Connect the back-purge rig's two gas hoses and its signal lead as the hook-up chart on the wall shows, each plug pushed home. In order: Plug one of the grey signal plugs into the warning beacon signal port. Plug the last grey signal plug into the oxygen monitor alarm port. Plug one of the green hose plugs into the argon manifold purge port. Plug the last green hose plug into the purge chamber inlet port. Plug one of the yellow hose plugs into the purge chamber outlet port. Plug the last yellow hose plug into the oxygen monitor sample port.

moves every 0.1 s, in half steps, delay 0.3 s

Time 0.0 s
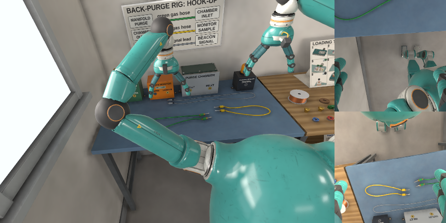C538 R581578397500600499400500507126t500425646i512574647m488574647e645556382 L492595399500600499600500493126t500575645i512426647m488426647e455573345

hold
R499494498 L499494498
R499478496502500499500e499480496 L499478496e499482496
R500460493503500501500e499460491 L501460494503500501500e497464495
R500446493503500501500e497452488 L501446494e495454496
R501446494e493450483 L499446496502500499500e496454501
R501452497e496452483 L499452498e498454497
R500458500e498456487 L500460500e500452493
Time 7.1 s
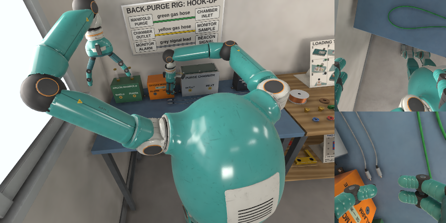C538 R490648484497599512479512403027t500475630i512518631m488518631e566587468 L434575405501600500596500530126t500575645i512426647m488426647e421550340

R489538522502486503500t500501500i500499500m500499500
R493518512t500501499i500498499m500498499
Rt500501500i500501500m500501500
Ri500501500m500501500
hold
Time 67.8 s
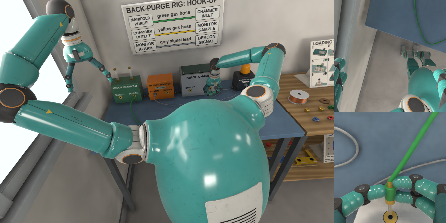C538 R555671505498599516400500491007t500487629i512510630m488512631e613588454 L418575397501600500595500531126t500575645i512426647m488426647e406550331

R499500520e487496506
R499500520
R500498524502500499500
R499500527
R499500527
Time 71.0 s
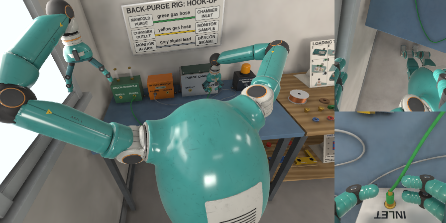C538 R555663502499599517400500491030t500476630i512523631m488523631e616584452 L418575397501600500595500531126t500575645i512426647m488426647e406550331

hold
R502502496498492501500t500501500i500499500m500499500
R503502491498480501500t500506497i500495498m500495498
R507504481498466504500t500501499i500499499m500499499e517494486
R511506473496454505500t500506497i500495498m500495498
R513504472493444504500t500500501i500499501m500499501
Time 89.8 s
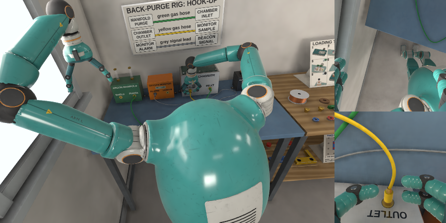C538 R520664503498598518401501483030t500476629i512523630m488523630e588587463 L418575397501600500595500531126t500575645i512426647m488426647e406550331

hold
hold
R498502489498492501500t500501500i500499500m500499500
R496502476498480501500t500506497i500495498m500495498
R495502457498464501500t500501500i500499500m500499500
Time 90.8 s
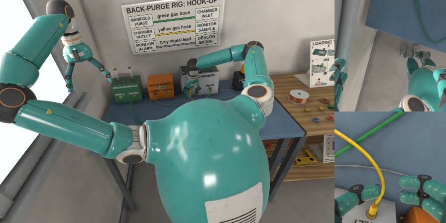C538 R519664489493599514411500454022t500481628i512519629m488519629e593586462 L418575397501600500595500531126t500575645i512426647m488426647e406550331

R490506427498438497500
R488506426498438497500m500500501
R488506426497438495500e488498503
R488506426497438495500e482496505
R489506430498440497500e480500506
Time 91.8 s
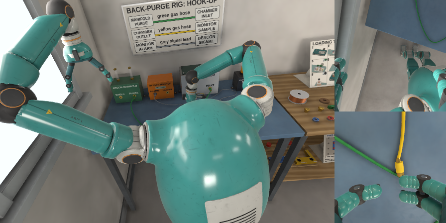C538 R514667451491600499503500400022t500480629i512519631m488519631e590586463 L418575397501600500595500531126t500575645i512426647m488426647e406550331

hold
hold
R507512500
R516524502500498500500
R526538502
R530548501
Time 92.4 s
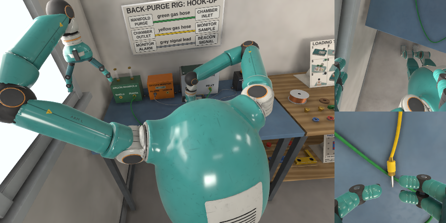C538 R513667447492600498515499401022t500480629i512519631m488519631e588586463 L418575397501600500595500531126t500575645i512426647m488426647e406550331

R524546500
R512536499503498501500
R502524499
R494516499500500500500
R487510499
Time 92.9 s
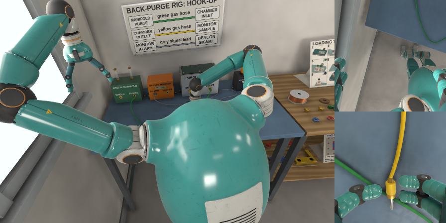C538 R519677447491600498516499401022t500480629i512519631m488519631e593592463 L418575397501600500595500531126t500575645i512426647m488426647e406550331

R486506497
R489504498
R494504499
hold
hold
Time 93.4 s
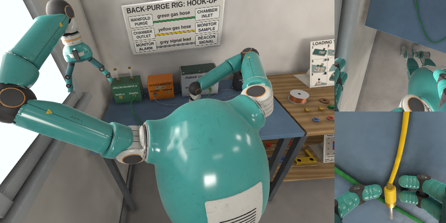C538 R517681447491600498516500401022t500480629i512519630m488519631e590595464 L418575397501600500595500531126t500575645i512426647m488426647e406550331

hold
R500502500t500505500i500496501m500495500
R500500500
Rt500505500i500496501m500495500
Rt500504500i500495500m500495500
Rt500499500i500495500m500499500
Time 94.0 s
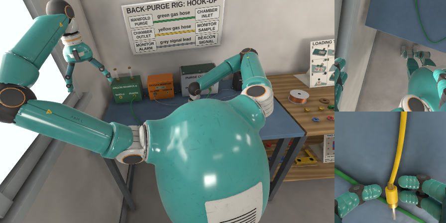C538 R517681447491600499516500401021t500480629i512518630m488518631e589595464 L418575397501600500595500531126t500575645i512426647m488426647e406550331

Ri500495500m500500499
Ri500495500
Ri500495500
Ri500495500
Ri500495500
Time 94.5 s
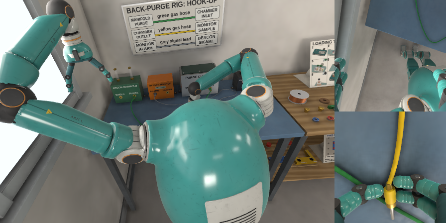C538 R517681447491600499516500401014t500482630i512511630m488514631e589595464 L418575397501600500595500531126t500575645i512426647m488426647e406550331

R500498500i500495500
R500492500i500495500
R500478500i500494499
R500462500t500510495i500495496m500494497e504470495
R500448500t500517490i500490492m500488494
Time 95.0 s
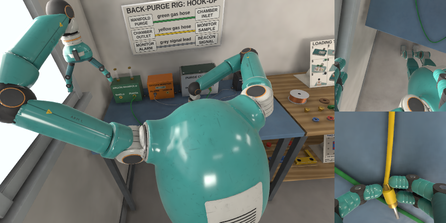C538 R517681447491600499516500401012t500481630i512506631m488515630e589595464 L418575397501600500595500531126t500575645i512426647m488426647e406550331

R500440500t500522486i500486489m500484491
R500448500t500517490i500488492m500486493
R500466500t500514493i500490494m500488495
R500484500m500487494
hold
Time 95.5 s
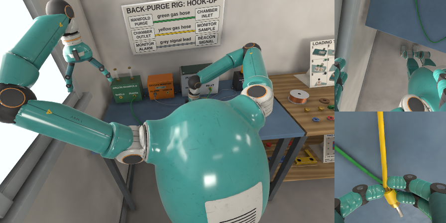C538 R517670447491600499516500401007t500485628i512503630m488515630e591587463 L418575397501600500595500531126t500575645i512426647m488426647e406550331

Rt500514492i500489493
hold
R498502501
R498510501
R499522503
R499538506
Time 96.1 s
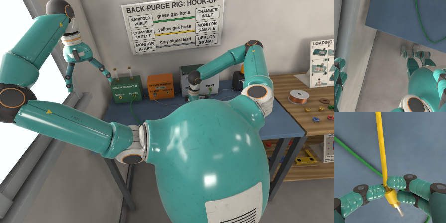C538 R517665447491600499517500401007t500485629i512503631m488515631e592585462 L418575397501600500595500531126t500575645i512426647m488426647e406550331

R499546506
R501542504
R501532502e493512504
R500524500
R500518500
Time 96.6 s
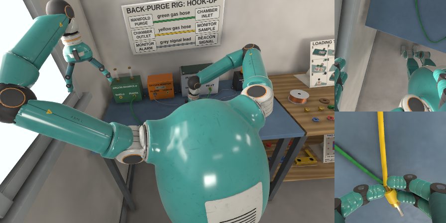C538 R516674448491600498516500401007t500485629i512503631m488515631e591590463 L418575397501600500595500531126t500575645i512426647m488426647e406550331

R499514503
R500510500
hold
hold
hold
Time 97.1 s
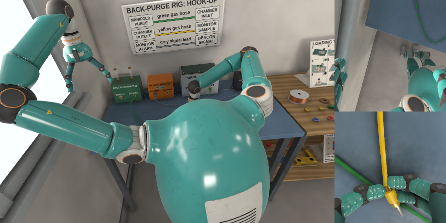C538 R516680448491600499516500401007t500485629i512503631m488515631e589593464 L418575397501600500595500531126t500575645i512426647m488426647e406550331

Rt500512493i500491494m500488494
Rt500505496i500501497m500494496
Rt500497500i500512500m500501499
Rt500495501i500514500m500504500
Rt500494501i500515500
Ri500508500
Rt500498500
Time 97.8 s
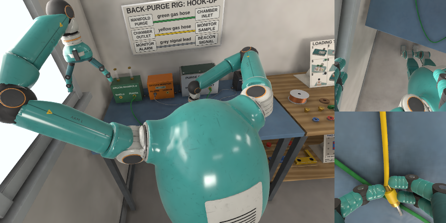C538 R516680448491600499516500401010t500484629i512507630m488516631e589593464 L418575397501600500595500531126t500575645i512426647m488426647e406550331

hold
Rt500501500
Ri500499500
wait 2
R499500498500492500500
R496502498499482498500
R494504499499472498500
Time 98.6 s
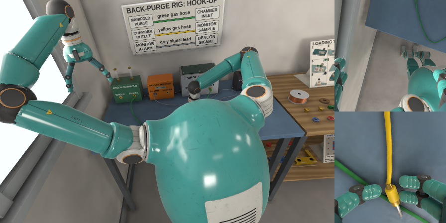C538 R516680448491600499516500401023t500480630i512519630m488519631e589593464 L418575397501600500595500531126t500575645i512426647m488426647e406550331

R493506497500468500500
R493508497500472500500
R493508497500478500500
hold
hold
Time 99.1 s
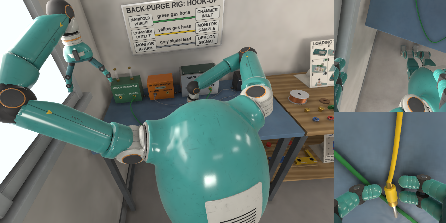C538 R516681447492600497534500406022t500480629i512519630m488519631e588594465 L418575397501600500595500531126t500575645i512426647m488426647e406550331

Rt500499502
hold
Rt500498503
Rt500502502i500496501m500495500
R497504495t500503502
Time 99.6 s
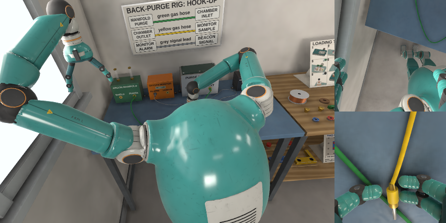C538 R515681448492600497543501410022t500481628i512519630m488519631e588594465 L419575397501600499595500531126t500575645i512426647m488426647e406550331

R497502495t500504501i500495500m500495500
Rt500498501i500495500m500499500
Rt500498500i500495499
Ri500495500
R497502495i500495500
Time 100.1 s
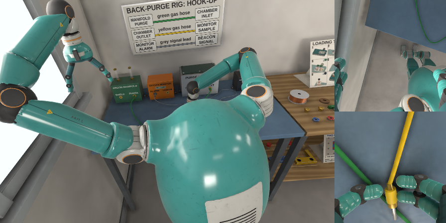C538 R515681448492600497543501410016t500482629i512515631m488515631e588594465 L418575397501600499595500531126t500575645i512426647m488426647e406550331

Ri500495500
R498502497500498500500i500495500
Ri500495500
Ri500495500
R497498495i500494499
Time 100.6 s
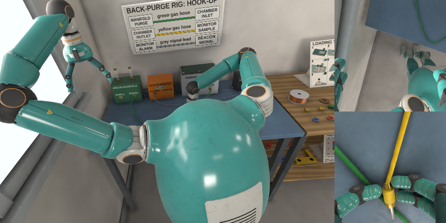C538 R515681447492600497543500410015t500480629i512508631m488515631e587594465 L418575397501600500595500531126t500575645i512426647m488426647e406550331

R497494495497498499500t500504499i500498498m500497498
R495480496t500511496i500494495m500492496
R498462497t500517491i500490492m500487493
R501448497t500516491i500489492m500487493
R500442500t500515492i500489494m500487494e508460490
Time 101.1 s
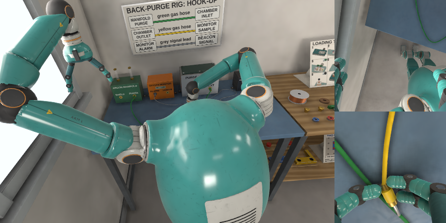C538 R515680447492600496544500410012t500480629i512503631m488515631e587594465 L418575397501600500595500531126t500575645i512426647m488426647e406550331

R500452500m500490496
R499468498t500515491
R500486500t500516490i500489493m500489496
R500494500
hold
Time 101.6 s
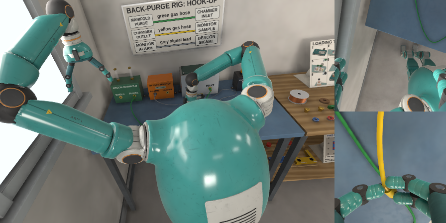C538 R514667446492600496544500410006t500484630i512502630m488511628e589585463 L418575397501600500595500531126t500575645i512426647m488426647e406550331

R500500500
R498502501
R489502505500506500500
R475504510500514500500
R455506516500522500500
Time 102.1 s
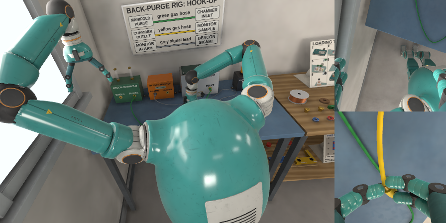C538 R514665446492600496544499410005t500484631i512501631m488511629e589585463 L418575397501600500595500531126t500575645i512426647m488426647e406550331

R438510523500532500500
R428512525501538502500
R426512526501538502500
R432510524501536502500e433506502
R440512522501534502500e441504499
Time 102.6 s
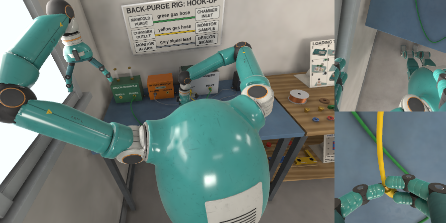C538 R503667450492600497525499403005t500484631i512501631m488511629e580586465 L418575397501600500595500531126t500575645i512426647m488426647e406550331

R460516515503522501500t500517489i500488492m500488495
R481520508501512502500
R499526503500506500500
R507526503
R507526500
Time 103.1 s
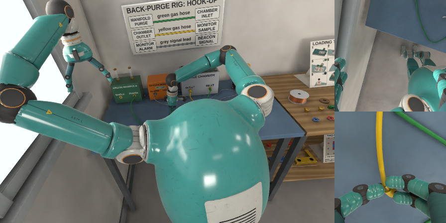C538 R488671456491600500498500400005t500484631i512501631m488511629e564589465 L418575397501600500595500531126t500575645i512426647m488426647e406550331

R509526499
R506520498
R504514499
Rm500490498
Rt500520486i500487490m500489498
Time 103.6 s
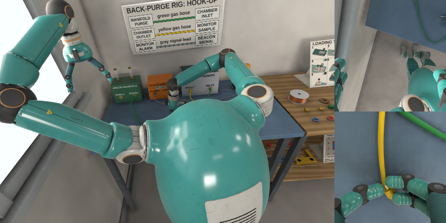C538 R489678456491600500496500400005t500484632i512501632m488509627e564593466 L418575397501600500595500531126t500575645i512426647m488426647e406550331

Rt500519486m500490498
Rt500520486
Rm500489498
Rt500513490i500497494m500497501
Rt500497496i500516500m500511504
Rt500487497i500528499m500519504
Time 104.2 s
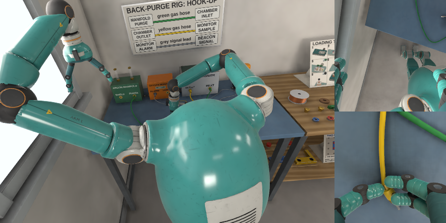C538 R490679456491600500496500400004t500483632i512501632m488508626e565594466 L418575397501600500595500531126t500575645i512426647m488426647e406550331

Rt500483499i500527500m500518504
Rt500487501m500515501
R500500500
Rm500504500
hold
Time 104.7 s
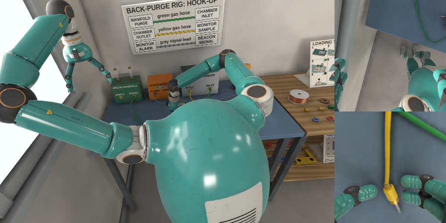C538 R490679456491600500496500400031t500474629i512522631m488522630e564594466 L418575397501600500595500531126t500575645i512426647m488426647e406550331

hold
hold
R500498500
R500492500
R496484501
R490478500
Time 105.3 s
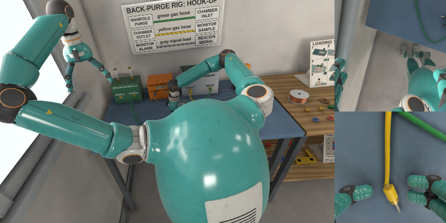C538 R490679456492600500496500400045t500468630i512530631m488530630e564594466 L418575397501600500595500531126t500575645i512426647m488426647e406550331

R483472500
R479470502
R481476501
R486484500
R493492500
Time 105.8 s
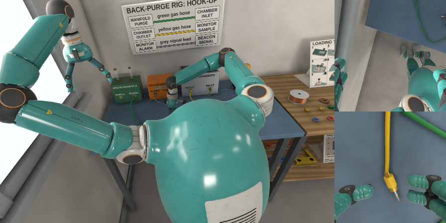C538 R487673456491600500496500400045t500468630i512530631m488530630e563592465 L418575397501600500595500531126t500575645i512426647m488426647e406550331

R498496501
hold
hold
R503506501500494500500t500502500i500496500m500496500
R507512500500484500500t500510500i500489500m500489500e504502499
R510522500500472500500t500507500e508508502
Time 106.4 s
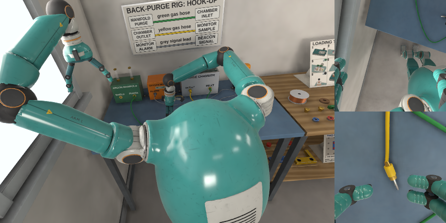C538 R485670456492600500496500400045t500468630i512530631m488530630e561590465 L418575397501600500595500531126t500575645i512426647m488426647e406550331

R513528501500466500500i500495500m500495500e509516503
R512532499500468500500t500502500i500496500m500497500e508522504
R508526502500474500500i500498500e507516503
R504526499500486500500t500502500
R502524499500496500500t500499500
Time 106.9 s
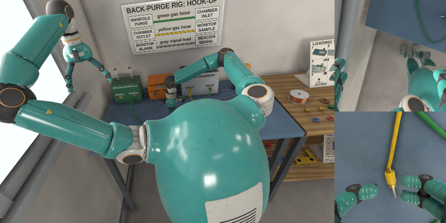C538 R487675456492600499514500401029t500475630i512521631m488521630e563593465 L418576397501600499595500531126t500575645i512426647m488426647e406550331

R500518500t500502498i500497499m500497499
R500512500t500503500i500499500m500500501
R500506500t500503499i500498499m500499499
Rt500502501i500502501m500501501
Rm500501500
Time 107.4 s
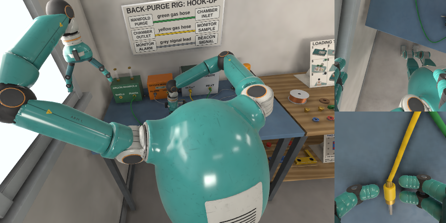C538 R488681456492600498526500403026t500477630i512519631m488519630e563597466 L418575397501600500595500531126t500575645i512426647m488426647e406550331

hold
Rt500504500i500498502m500496500
R500504500t500505500i500497501m500495500
Ri500496501
Rt500504500i500496501m500495500
Rt500498500i500496501m500499500
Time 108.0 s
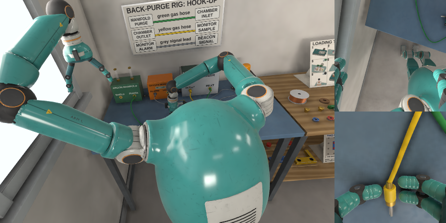C538 R488681456491600498526500403021t500481629i512518629m488519631e563597466 L418575397501600500595500531126t500575645i512426647m488426647e406550331

hold
Ri500496501
hold
Ri500496502m500501500
Ri500496501
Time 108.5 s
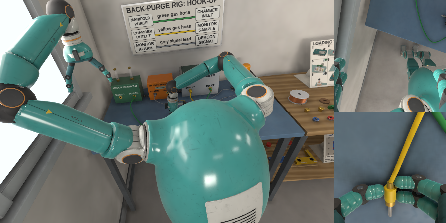C538 R488682456492600498526500403013t500483629i512512629m488514631e563597466 L418575397501600500595500531126t500575645i512426647m488426647e406550331

Rt500504499i500499500m500497499
R501502502t500512495i500494497m500491496
R501500502t500518489i500489493m500485492
R498490501t500519488i500486492m500484491
R498478501
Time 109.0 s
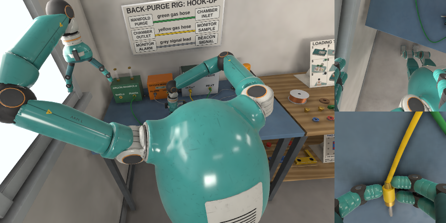C538 R488681456492600498526500403013t500482629i512509630m488515631e563597466 L418575397501600500595500531126t500575645i512426647m488426647e406550331

R500464500
R500456500
R499452498i500486492
R499452498
R500462500e505474497
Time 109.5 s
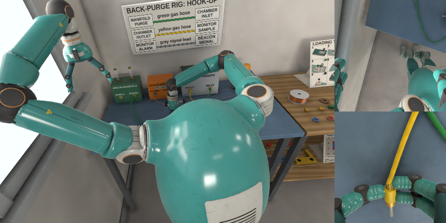C538 R488677456491600498526500403008t500486628i512509629m488512630e563595466 L418575397501600500595500531126t500575645i512426647m488426647e406550331

R498476501e502480496
R500490500
hold
hold
hold
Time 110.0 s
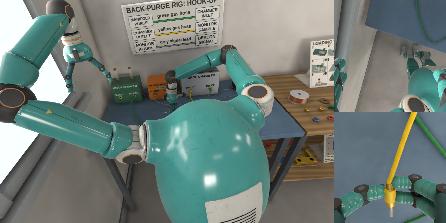C538 R488666456492600498526500403008t500486628i512509629m488512630e565588465 L418575397501600500595500531126t500575645i512426647m488426647e406550331

R499500506498506501500
R498500511498518501500
R496502522497532502500
R494502531496544501500
R493502536494554502500
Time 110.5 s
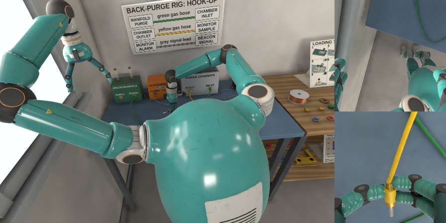C538 R487666457491600498524500403008t500486628i512509629m488512630e565588465 L418575397501600500595500531126t500575645i512426647m488426647e406550331

R491502537495558503500e500498500
R493502539496558505500e500496500
R493500539496558505500e503498501
R494500538496558505500
R493500539497558507500
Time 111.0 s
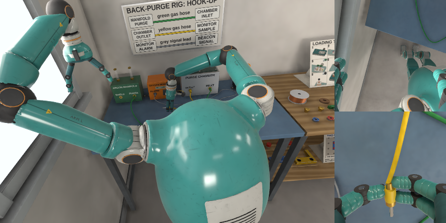C538 R486666465489599497482495402008t500486628i512509629m488512630e565589465 L418575397501600500595500531126t500575645i512426647m488426647e406550331

R493500539499558506500
R491502537499558506500
R491502537500558507500e493494497
R493502536500558507500e492492498
R493500539500558507500e489494498
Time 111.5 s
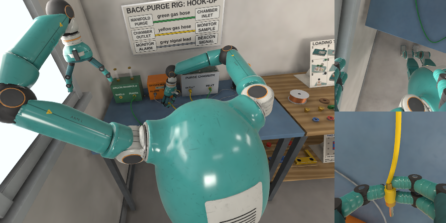C538 R484667475484599502433490426008t500486628i512509629m488512630e565590465 L418575397501600500595500531126t500575645i512426647m488426647e406550331

R494504538500558507500
R493502539502552506500
R493510539501544504500
R495516539502528503500
R498518540501516502500
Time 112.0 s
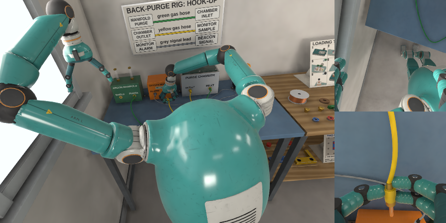C538 R481667486481598511405485472008t500486628i512509629m488513630e563588465 L418575397501600500595500531126t500575645i512426647m488426647e406550331

R499516530
R499510520
R500506507
hold
R500500500
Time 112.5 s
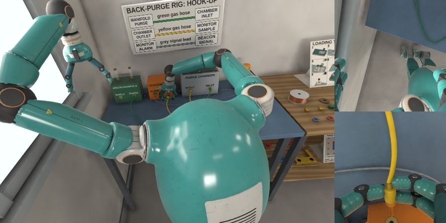C538 R480671496483597516402483496008t500486628i512509629m488513630e559593465 L418575397501600500595500531126t500575645i512426647m488426647e406550331

hold
hold
R499500506
R501500512
R500500517500502500500
R499502520
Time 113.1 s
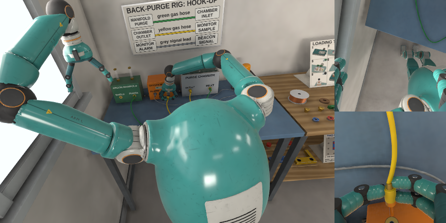C538 R480672497482597516402483496008t500486628i512509629m488513630e559594465 L418575397501600500595500531126t500575645i512426647m488426647e406550331

R501502519
R501500516503500501500e494498499
R500500514e494496499
R498500516500500500500
R500502517
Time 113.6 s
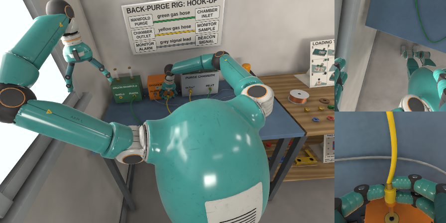C538 R480672502483597516402483497008t500486628i512509629m488513630e557595465 L418575397501600500595500531126t500575645i512426647m488426647e406550331

R499498520
R500500522
R501500526
R501500526
R500500529
